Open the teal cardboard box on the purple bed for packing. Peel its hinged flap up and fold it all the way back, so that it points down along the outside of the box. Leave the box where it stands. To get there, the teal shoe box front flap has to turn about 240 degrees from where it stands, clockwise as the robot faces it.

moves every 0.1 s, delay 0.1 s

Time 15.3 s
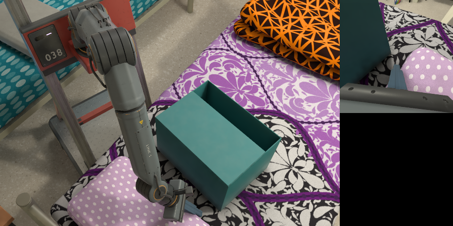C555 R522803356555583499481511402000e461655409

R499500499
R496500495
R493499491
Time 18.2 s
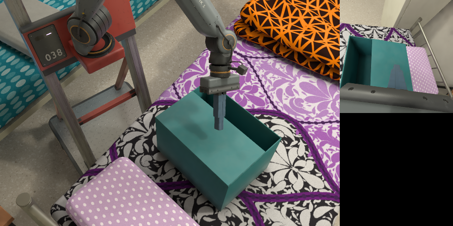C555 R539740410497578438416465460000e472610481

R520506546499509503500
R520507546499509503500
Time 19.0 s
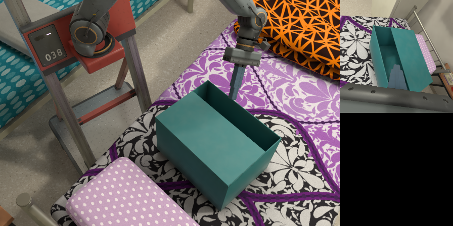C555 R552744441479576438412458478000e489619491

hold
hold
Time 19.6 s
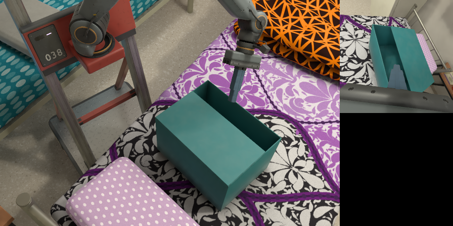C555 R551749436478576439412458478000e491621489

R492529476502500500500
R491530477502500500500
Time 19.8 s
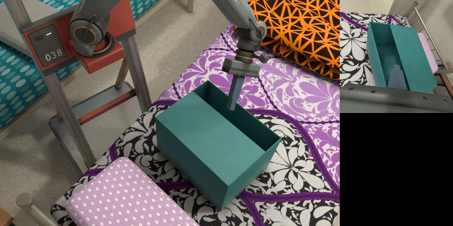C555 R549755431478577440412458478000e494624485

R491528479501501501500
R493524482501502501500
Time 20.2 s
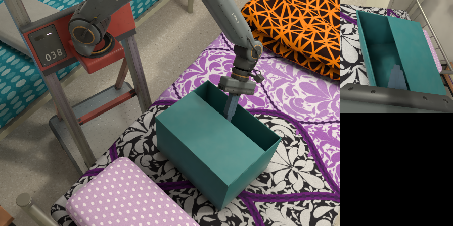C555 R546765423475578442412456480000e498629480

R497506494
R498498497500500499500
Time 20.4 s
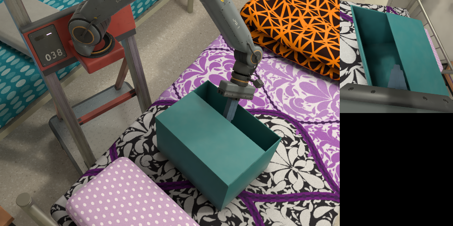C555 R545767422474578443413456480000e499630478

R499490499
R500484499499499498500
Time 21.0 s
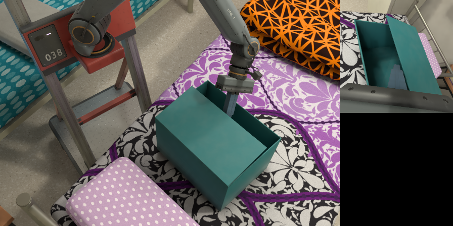C555 R545755421482576438412459476000e490622481

R495465495494491496500
R493464493496492495500
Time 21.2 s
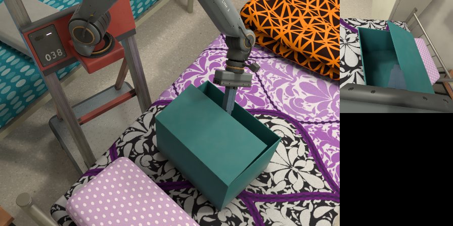C555 R544748420489574433412461472000e484617483

R489463489497493494500
R487462487498493493500
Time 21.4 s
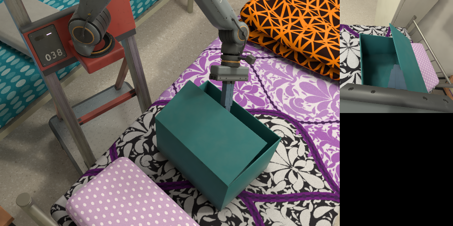C555 R542740418496573431412464468000e475611484

R483463484499494492500
R479464480500495492500
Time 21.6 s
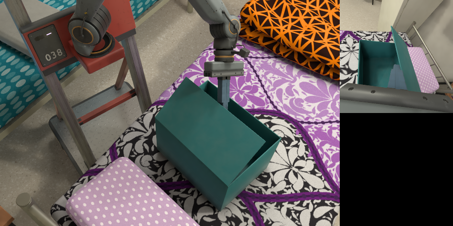C555 R539732414503572431412470464000e464606485

R475468477501495492500
R472471474501495492500
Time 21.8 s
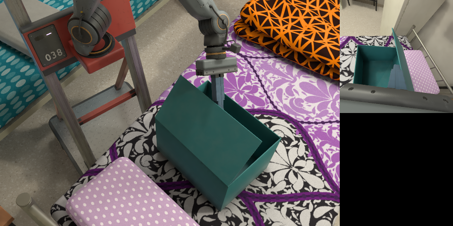C555 R533724409511572432412475460000e452602486

R470477472501496493500
R468482471501497493500
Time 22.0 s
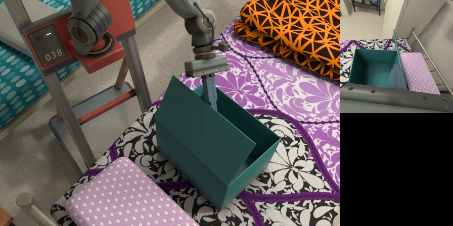C555 R527719403517572433412481457000e442600488

R467489470502497493500
R465495469503498494500
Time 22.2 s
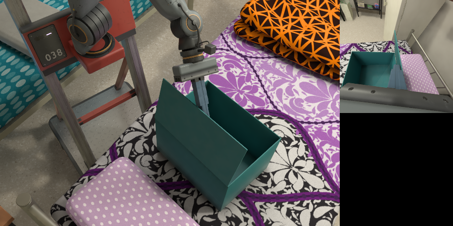C555 R520717397523572435412486454000e435599490

R465502468504498494500
R466508469504498494500
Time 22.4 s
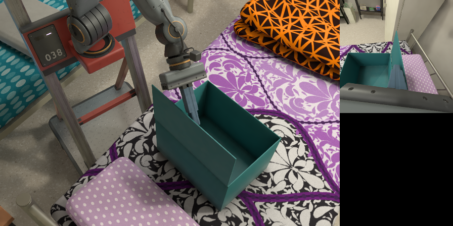C555 R512717390528573438412492452000e432599490

R467515471505498494500
R469521472506497493500
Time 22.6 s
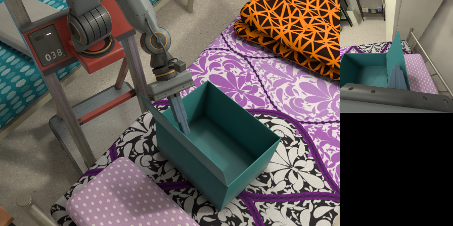C555 R505720384532574441413498450000e432599489

R471526474506497492500
R474530476506497492500
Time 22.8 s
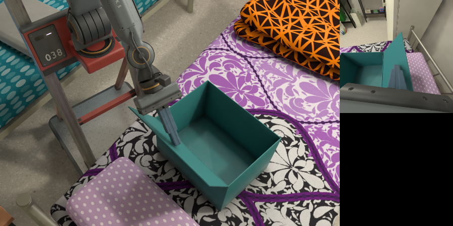C555 R498726378538575446415506448000e433600483

R478534480505497492500
R481539483505497492500
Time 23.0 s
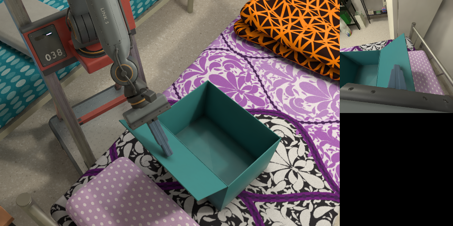C555 R494733374545574450417514446000e435601474

R486542487505498492500
R491545491506498492500
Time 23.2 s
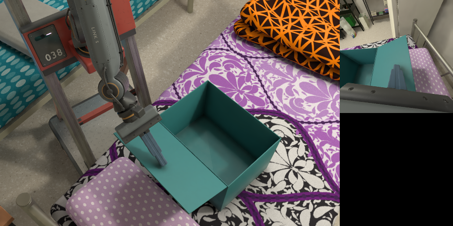C555 R490743371550573454419521445000e436604462

R495547496505498493500
R499548500505499494500
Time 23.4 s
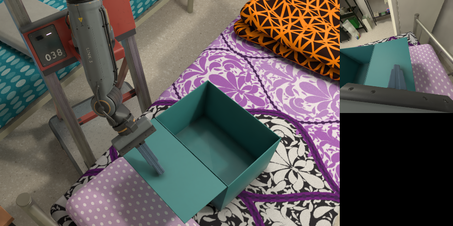C555 R489753370555572458421528445000e437610450

R503548504504499496500
R507547507504499497500
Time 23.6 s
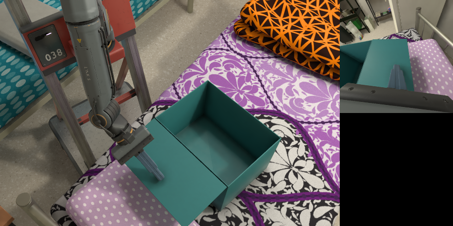C555 R490763371558571461423533445000e439616440

R511542510504499497500
R514537513504498498500
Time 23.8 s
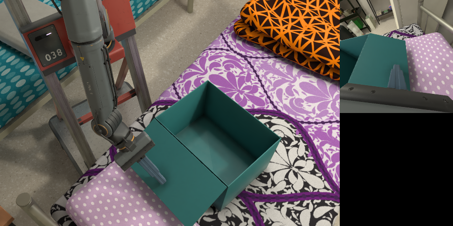C555 R492773373560571464424536446000e442622431

R515530514503498498500
R515524514502498499500
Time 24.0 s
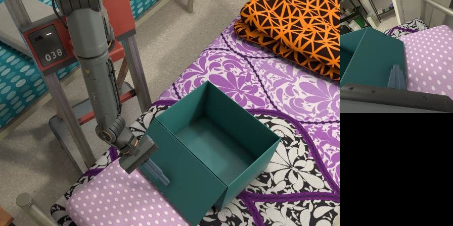C555 R495780376562571466426539446000e445627426

R512516511502498499500
R509510508
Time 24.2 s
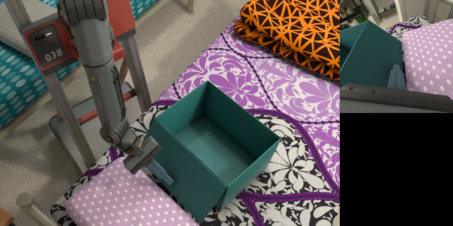C555 R498784378563571468427540445000e447630424

R504504504
hold
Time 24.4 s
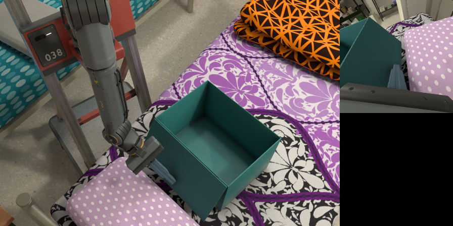C555 R499785379563571469427540445000e448631423

hold
hold
R496495501
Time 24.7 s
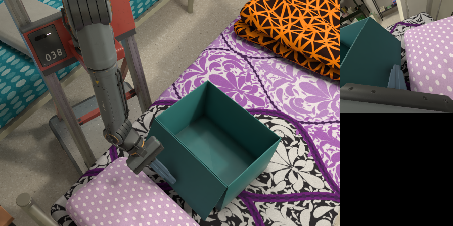C555 R499785379563571469427540445000e448631423

R490488502500500500540
R482478504500500500540
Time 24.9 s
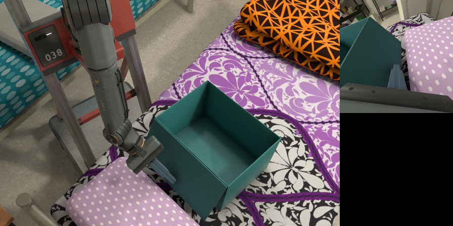C555 R498783380563571469427540445000e446629425

R475470505500500500540
R470464506500500500540
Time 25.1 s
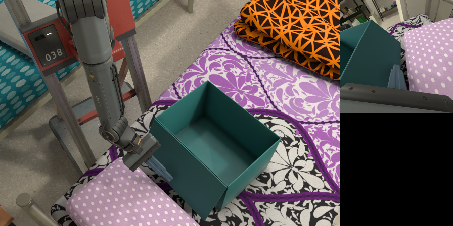C555 R494778381563571468427540445006e441623430

R469462506501500500540
R469462506501500500540
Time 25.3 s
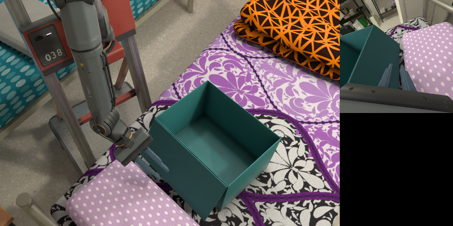C555 R487770382563571468427540445049e435617437

R471465506500499500540
R476472505500499500540
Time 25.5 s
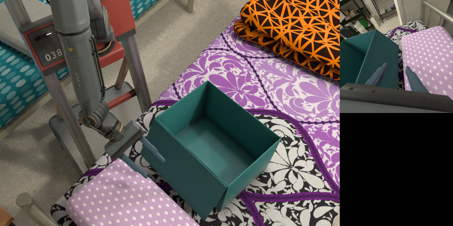C555 R480761383563571469427541445089e431611445

R483480503500500500531
R491489502
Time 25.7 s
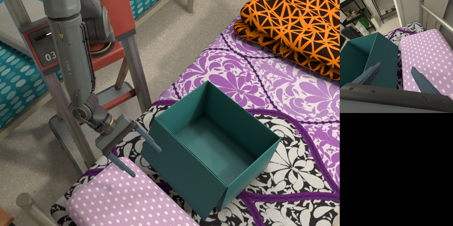C555 R476756384563571469427541445127e428609451

hold
hold
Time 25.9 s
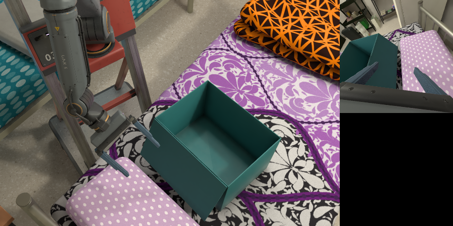C555 R474754385563571468427541445128e428608452

hold
hold
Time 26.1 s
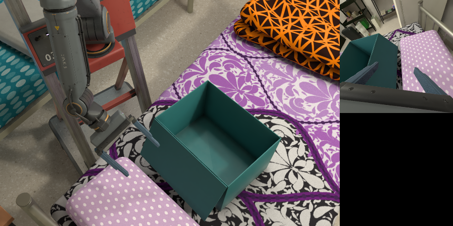C555 R474754385563571468427541445128e428608452

hold
hold
